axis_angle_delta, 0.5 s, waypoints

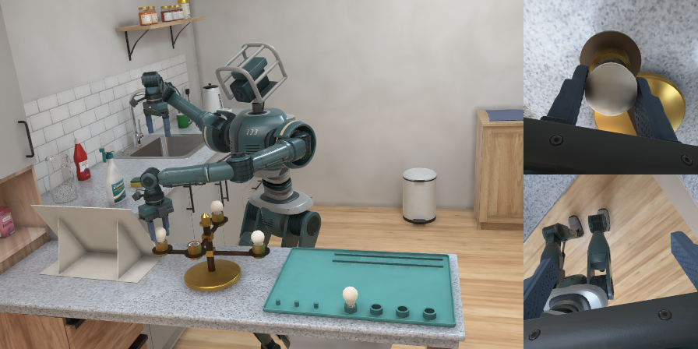R 329 -261 438, 0 0 -100, 0 -100 0, 110. L 572 38 163, 0 0 -100, -100 1 0, 43. Base. Camera 1453 1556 920, -64 -70 -32, -72 69 -9

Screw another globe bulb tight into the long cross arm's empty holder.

right position: 0.1 0.0 0.0
left position: 0.1 -0.2 -0.1; rotation: -0.01 -0.01 -1.00 68.0; gripper: 4.0
base: 0.0 0.0 0.0
